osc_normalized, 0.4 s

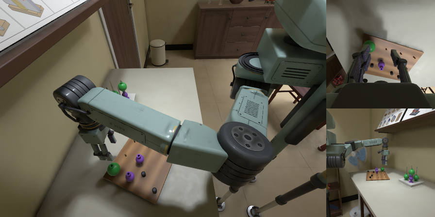R 665 317 117, 0 0 -100, 17 -98 0, 54. Base. Camera 392 511 583, 22 -65 -72, -96 -28 -4

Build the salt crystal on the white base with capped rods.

[-0.080, 0.209, -0.145, 0.000, 0.000, 0.000, 0.09, 0.000, 0.000, 0.000]
